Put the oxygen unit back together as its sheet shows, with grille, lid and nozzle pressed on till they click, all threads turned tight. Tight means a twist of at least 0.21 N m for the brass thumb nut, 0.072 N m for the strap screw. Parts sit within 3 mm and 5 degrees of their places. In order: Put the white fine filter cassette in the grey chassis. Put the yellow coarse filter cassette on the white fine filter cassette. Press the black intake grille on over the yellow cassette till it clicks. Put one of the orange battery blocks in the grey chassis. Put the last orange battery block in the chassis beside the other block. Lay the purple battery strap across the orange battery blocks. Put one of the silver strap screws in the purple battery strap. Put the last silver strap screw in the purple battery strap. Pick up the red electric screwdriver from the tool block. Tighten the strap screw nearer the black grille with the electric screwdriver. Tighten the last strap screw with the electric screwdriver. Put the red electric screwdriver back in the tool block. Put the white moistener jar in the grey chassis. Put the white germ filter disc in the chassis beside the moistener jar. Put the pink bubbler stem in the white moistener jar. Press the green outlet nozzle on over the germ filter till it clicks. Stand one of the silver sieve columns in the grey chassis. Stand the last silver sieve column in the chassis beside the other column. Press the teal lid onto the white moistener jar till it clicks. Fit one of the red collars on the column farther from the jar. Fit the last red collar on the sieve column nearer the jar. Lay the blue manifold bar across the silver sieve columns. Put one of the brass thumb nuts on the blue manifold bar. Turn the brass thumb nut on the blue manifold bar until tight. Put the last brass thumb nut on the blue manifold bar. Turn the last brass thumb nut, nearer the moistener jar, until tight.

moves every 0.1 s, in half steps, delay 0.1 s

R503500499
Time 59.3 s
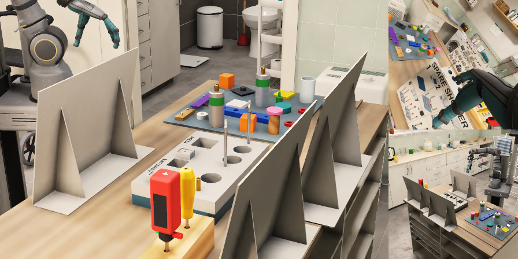C523 R439592602500600500600500493081t513490603i518589604m503590605e368551664

R503494499
R503480499e500482500
R502462501e500464500
R502444501e500450500
R502438501e502446501
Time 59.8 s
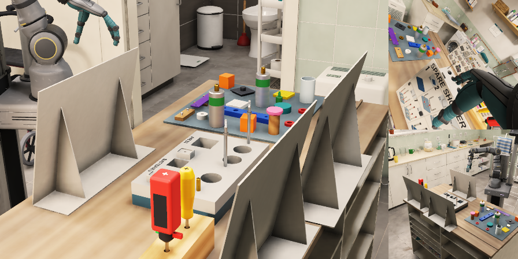C523 R439589602500600500600500493081t513490603i518589604m503590605e368549664

R503440499e502446501
R503446499e500446500
R503458499e498446499
R502474501e498462499
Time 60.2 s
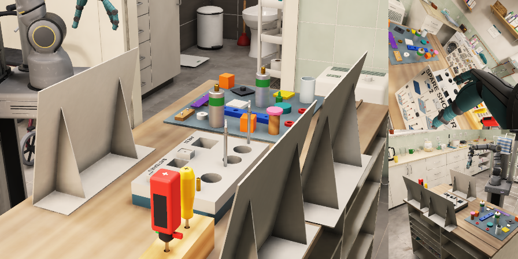C523 R439579602500600500600500493081t513490603i518589604m503590605e368540664

hold
hold
hold
R503496499
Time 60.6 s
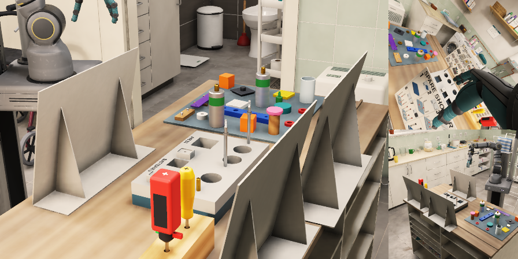C523 R439576602500600500600500493081t513490603i518589604m503590605e368535664

R504476501t500506501i500494501m500494500
R512462509500502500500t500508501i500491501
R535482531500508500500t500511503i500493502m500495500
R561518553500516500500t500502500i500499500
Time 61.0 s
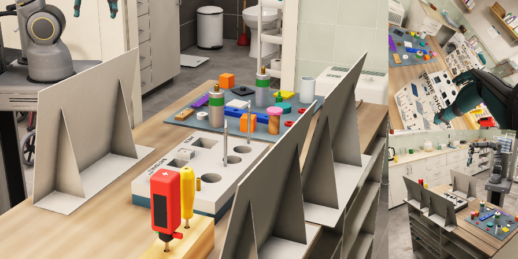C523 R440573603500600500600500493075t513496604i518582606m503585605e368535664

R580550571500520500500t500502500i500499500
R588566579500520500500t500512501i500491501m500495501
R589574581500518500500t500499499i500501499m500498500
R587580581500518500500t500502500i500499500
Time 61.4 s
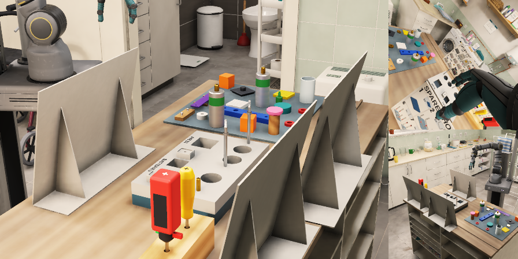C523 R453580614500600500598500483063t513503606i518577607m503581606e368534668

R586580582500518500500t501513499i500492500m500495499
R584580582500518500500t500501500i500499500m500499500
R584580584501516498500t500512500i500492500m500494500
R584582584501516498500t500490499i500506499m500501500
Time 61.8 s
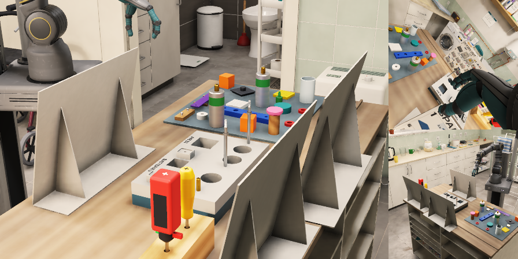C523 R466593627499600500596501472056t513508605i518574606m503579605e373533670

R584582584501514498500t500491499
R584580584501514498500
R585580586501514498500
R585580586501514498500
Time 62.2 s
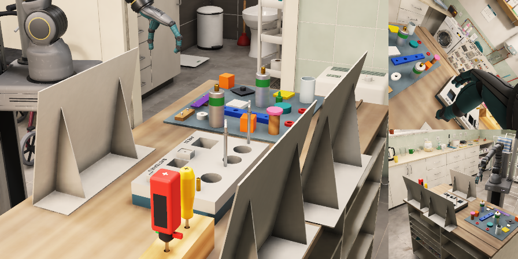C523 R480606641499600500593500464066t513501605i518579605m503579605e384531672

R584580588501512498500
R584578588501512498500
R584578588501512498500
R584578588501512498500
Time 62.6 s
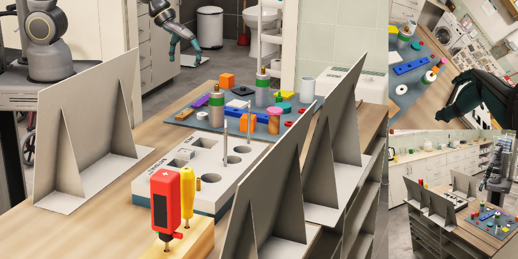C523 R493619655499600500590501457067t513500605i518579605m503579605e400531672

R584578588501510498500
R582576587501510498500
R583576585501510498500e603554550
R583576585499510497500
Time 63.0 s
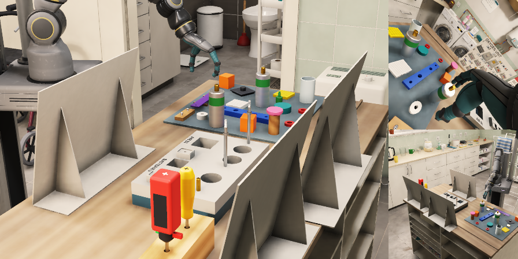C523 R506632670499600501588501452067t513499605i518579605m503579605e417537675

R582576587498510499500
R580578587498508499500
R578578586499508497500
R575578583499506497500
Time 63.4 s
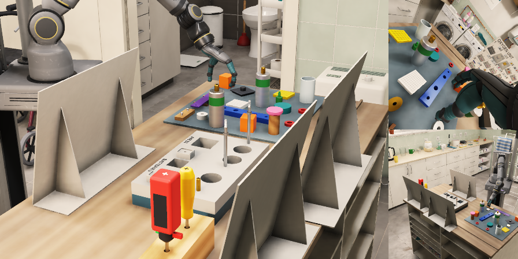C523 R519645684499600500585501448067t513499605i518579605m503579605e433548684

R567574575499506497500
R555568562
R538556540
R521542523
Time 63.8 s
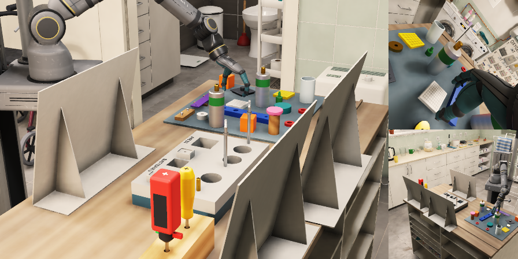C523 R530657696499600500583501445067t513499605i518579605m503579605e444563691

R510528508
R504518501
R503510499
hold
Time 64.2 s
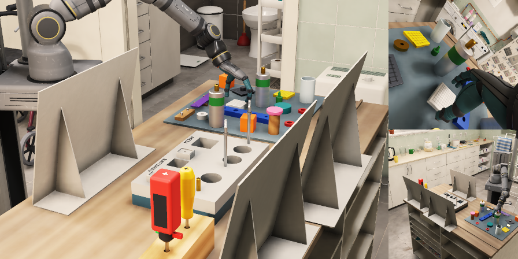C523 R532662698500600500583500445067t513499605i518579605m503579605e446569693

hold
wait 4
R499496497
hold
hold
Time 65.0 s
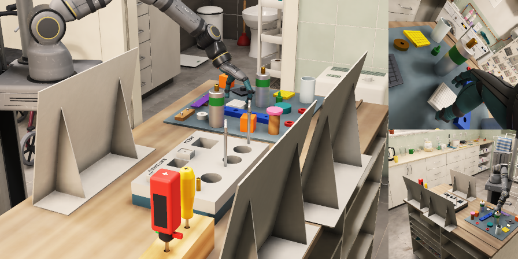C523 R532662698500600500583500445067t513499605i518579605m503579605e447570693

hold
hold
R499508497
R499518497502500501500
R499524497
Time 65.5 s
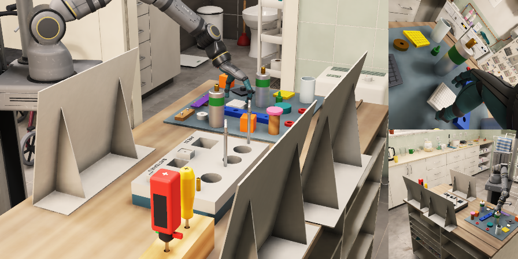C523 R532662698500600500583500445067t513499605i518579605m503579605e446570693

R499524497
hold
R501510498
hold
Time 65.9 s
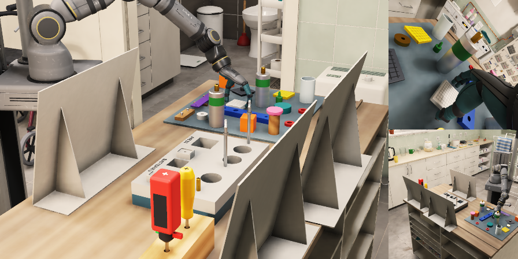C523 R531666698500600500583501445067t513499605i518579605m503579605e447572693

Rt500502500i500498500m500497500
Rt500505500i500495500m500495500
Rm500495500
Rt500505500i500495500m500495500
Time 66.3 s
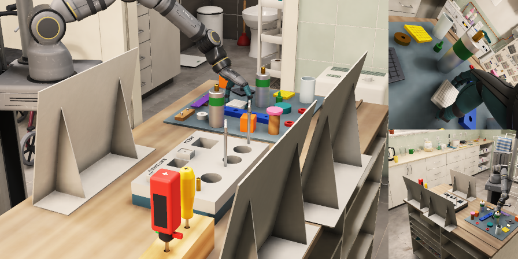C523 R532666698500600500583500445063t513501605i518577605m503577605e448572694

Rt500504500i500495500m500495500
Rt500504500i500495500m500495500
Rt500504500i500495500m500495500
Rt500502500i500499500m500499500
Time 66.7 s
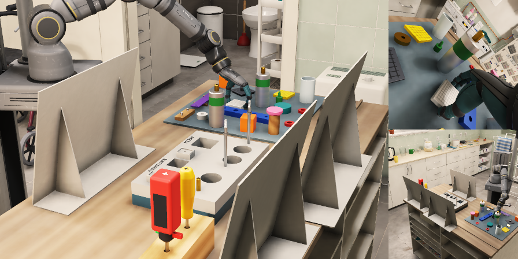C523 R532666698500600500583500445053t513506605i518571605m504571605e448572694

Rt500509500i500496500m500498500
Rt500516499i500492499m500497499
Rt500518498i500490499m500495499
Ri500489499m500493499
Rt501517498i500488499
hold
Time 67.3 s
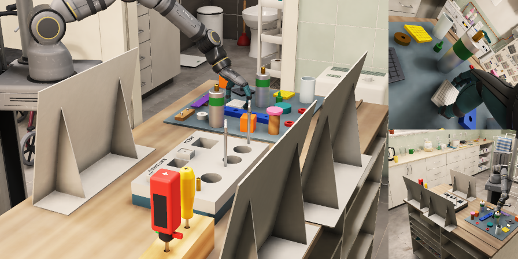C523 R532666698500600500583500445050t513508604i518570605m504570605e448572694

hold
R499476497
R498450493500502500500
R497422475500508500500
R492406454500514500500
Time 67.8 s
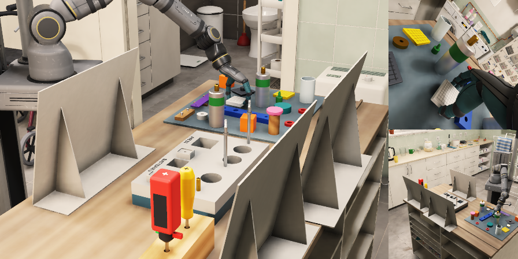C523 R532662697500600500583500444050t513508604i518570605m504570605e447570693

R489400434500522500500
R487400418500526500500
R486404409499530502500
R485410400499532502500
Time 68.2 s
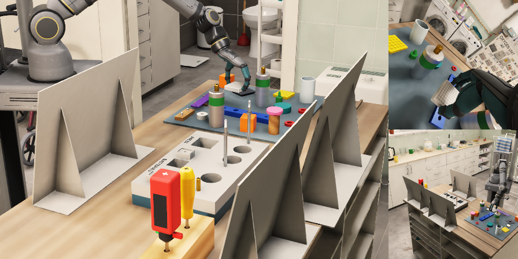C523 R530646687500600500576500435050t513508604i518570605m504570605e443560689

R483416399499532502500e476460456
R484422402500532500500
R486434415500528500500
R489450434500522500500
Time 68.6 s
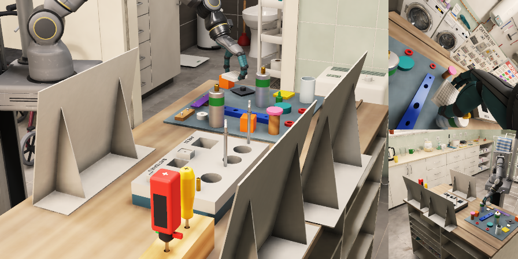C523 R528633671500600500563500422050t513508604i518570605m504570605e438553682

R494468459t502517498i499489499
R498484478
R499494491
hold
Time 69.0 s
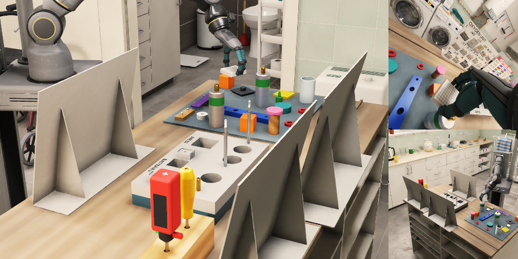C523 R527628664500600501557500418050t513508604i518570605m503570605e437551679

hold
B501501499
B505506491
B512516477
B521527461
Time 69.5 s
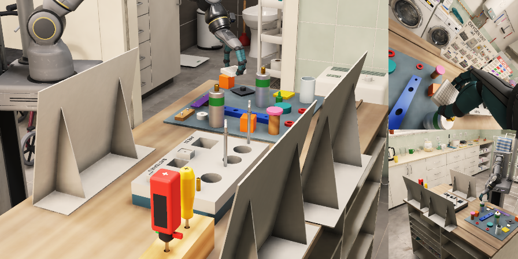C523 R527627663500600501556500417050t514508604i518570605m503570605e438551679

B529537447
B535543438
B538545433
B537544433
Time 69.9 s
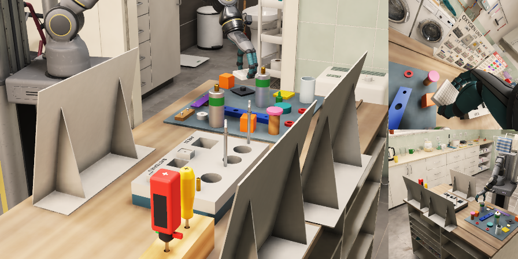C523 R537627655500600500543500410050t514508604i518570605m503570605e451551684

B534542438
B529536447
B522527460
B513516476
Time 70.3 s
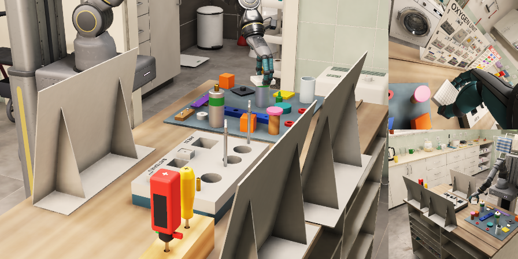C523 R547628642500600500526500403050t514508604i518570605m503570605e467551686

hold
hold
Rt500517498
hold
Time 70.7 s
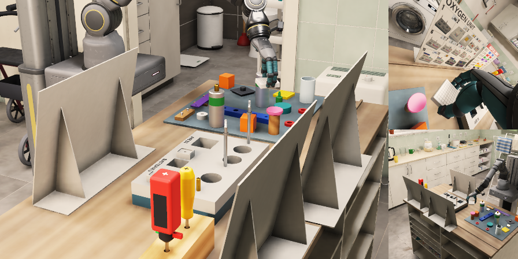C523 R549628638500600500522500402050t514508604i518570605m503570605e471551685

hold
hold
hold
R482502485500508500500
R464506467500516500500
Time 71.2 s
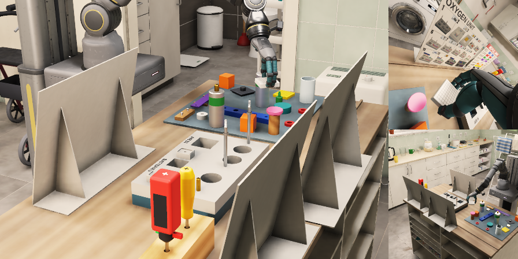C523 R549628638500600500522500402050t513508604i518570605m503570605e471551686

R439522442500526500500
R419538426500534500500
R408550415500540500500
R402556409500542500500
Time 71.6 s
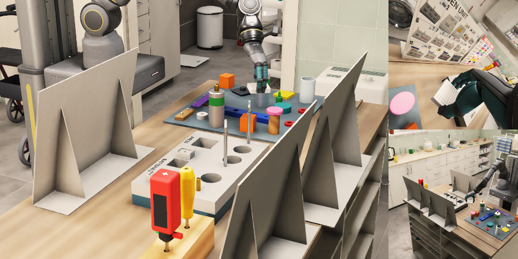C523 R541631631500600500510500401050t513508604i518570605m503570605e470550684

R401554406500544500500
R398550403500546500500
R399542401500546500500
R399536401500546500500
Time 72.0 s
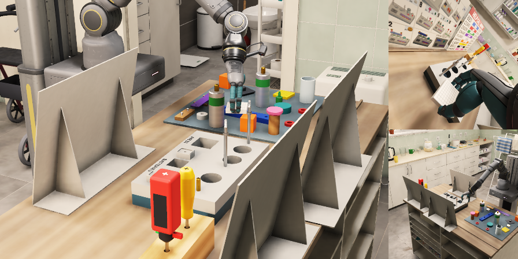C523 R525639616501600500486500401050t513508604i518570605m503570605e470552680

R409532409500542500500
R422532423500536500500
R447532448499526502500
R470534471t499517498
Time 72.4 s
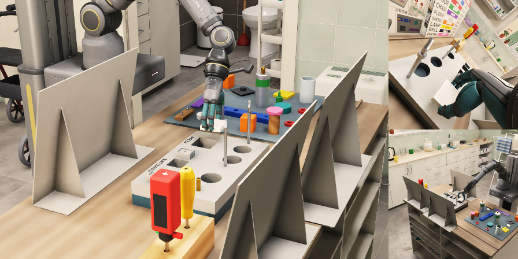C523 R510645601501600500462501407050t513508604i518570605m503570605e471556673

R490528488
R498520495
hold
R500504500
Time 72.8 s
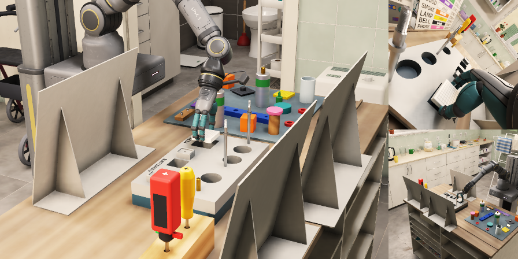C523 R507650597500600500457500410050t512508604i518570605m503570605e472559670

hold
hold
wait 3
Rt502517498
hold
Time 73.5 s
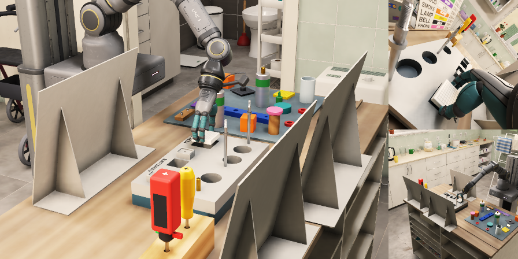C523 R507651597500600500457500410050t512508604i518570605m503570605e472560670

hold
R498506499
R496512499503502499500
R496514499
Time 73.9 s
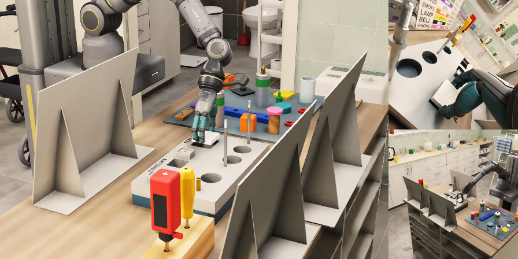C523 R507651597500600500457500410050t513508604i518570605m503570605e472560670

R498514499
R498512499
R498510499
R498506499
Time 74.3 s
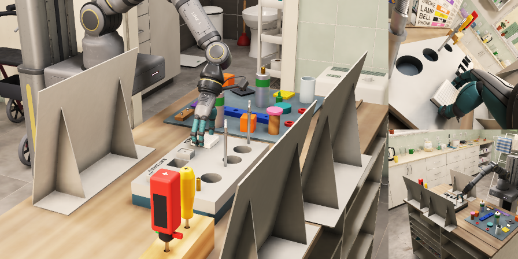C523 R506654597500600501456501410050t513508604i518570605m503570605e473561670

R500504500
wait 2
Rt500513499i500491499m500495499
Rt500504500i500497500m500498500
Rt500499500i500501500m500501500
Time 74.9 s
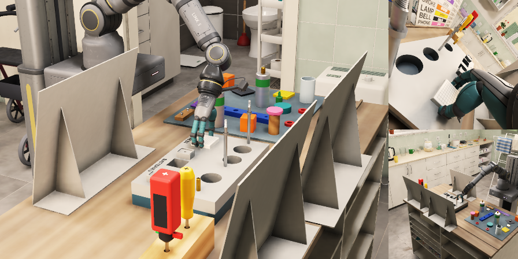C523 R506654597500600501456501410050t513507604i518570605m503570605e473561670

Rt500499500i500502500
Rt500499500i500502500m500502500
Rt500498500i500502500m500503500
Rt500496500i500504500m500505500
Rt500497500i500504500m500505500
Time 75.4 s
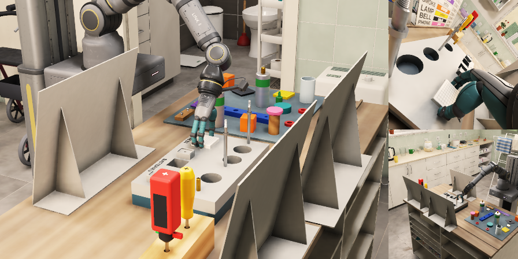C523 R506654597500600501456501410055t513505604i518572605m503572605e473561670

Ri500504500m500505501
Ri500501500
R500496500t500497500i500503500m500506501
R499476502m500507500
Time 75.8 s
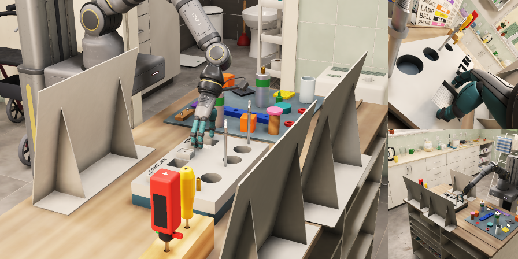C523 R506654597500600501456501410062t513502604i518576605m503576605e473561670

R503452510500498500500e479468509
R514428535500490500500m500500499
R524418565500482500500m500498500
R535420593500474500500m500497500
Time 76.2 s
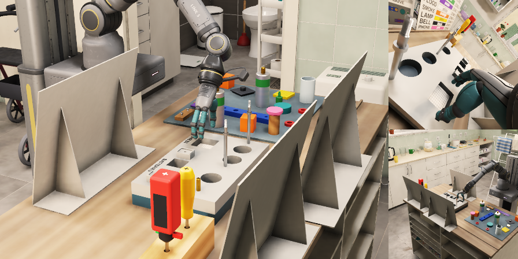C523 R507647600501600501458501409068t513499604i518579605m503581605e471557671

R539430609500472500500
R545440618500468500500
R547450623500466500500
R550456626501466503500
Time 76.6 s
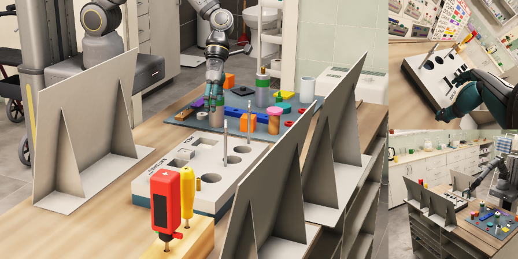C523 R514635618501600500474501403067t513499604i518579605m503579605e465547681

R551464629501464503500
R554470628502464501500
R554474628500464500500
R556480629500464500500
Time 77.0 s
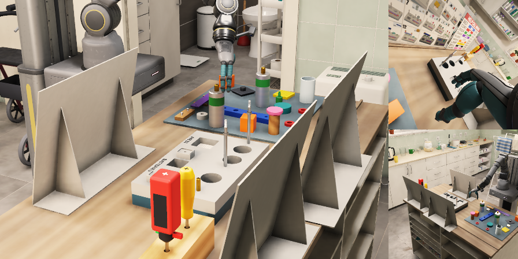C523 R522629639500600501494501400067t513499604i518579605m503579605e460541690

R557484629500462500500
R557490629502462501500
R560494628502460501500
R560500628502460501500
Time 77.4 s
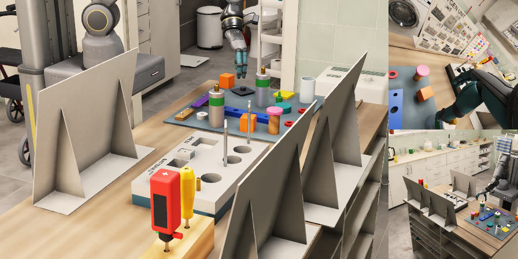C523 R532627660500600500515500401067t513499604i518579605m503579605e459539696

R563506627500460500500
R563510625501460498500
R564518623501460498500
R567524622501460498500
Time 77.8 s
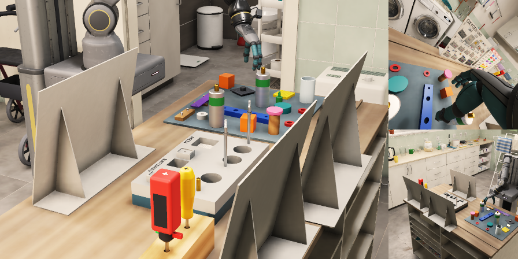C523 R542628681500600500537500407067t513499604i518579605m503579605e461541700

R567532620502460501500e545536524
R569542616502460501500e551544524
R568550612500460500500e553552525
R570560606501460498500e555562530
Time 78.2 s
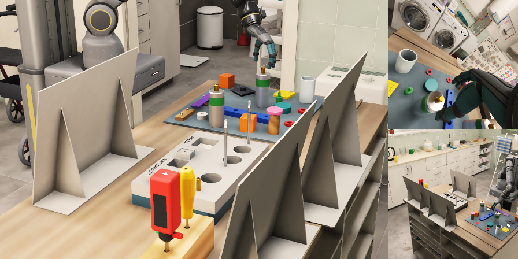C523 R553633701499600500557501418067t513499604i518579605m503579605e468547705

R570570598501460498500
R570584585501462498500
R566594573501466498500
R555596553501472498500
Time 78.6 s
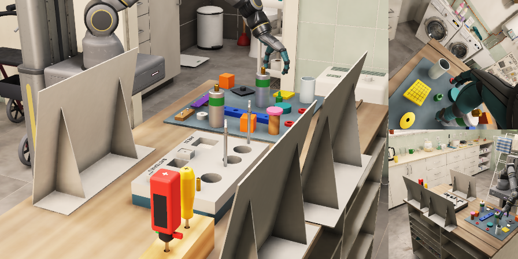C523 R565645717499600500573501432067t513499604i518579605m503579605e478558710

R542590535501478498500
R527572519
R515554506
R506536500
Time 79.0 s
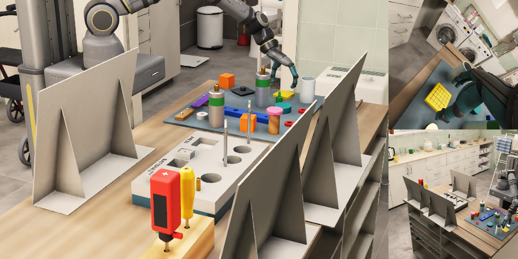C523 R571659723499600500580501441067t513499604i518579605m503579605e485571713

R503522499
hold
hold
hold
